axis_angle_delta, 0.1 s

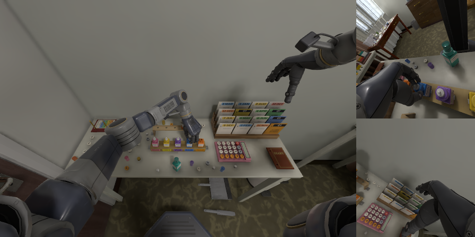R 484 -342 435, 0 0 -100, 100 0 0, 96, tips 15 -12 123, 21 106 124, 4 106 125, -13 107 122, -28 104 102. L 500 -64 96, 0 0 -100, 78 63 0, 19, tips 16 -29 125, 24 -63 126, 6 -63 126, -10 -41 61, -22 -40 55. Base. Head 0 48. Camera 113 -1 694, 67 0 -74, 0 -100 0

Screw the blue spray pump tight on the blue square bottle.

right position: 0.0 -0.1 0.0; rotation: 0.87 0.44 -0.23 0.1
left position: 0.1 -0.1 0.0; rotation: 0.79 -0.48 0.37 0.2; gripper: 1.6; thumb: 0.0 0.0 0.0; middle: 0.0 0.1 -0.1; ring: 0.0 0.0 0.0; little: 0.1 0.0 0.1
base: 0.0 0.0 0.0
head: -0.1 0.0
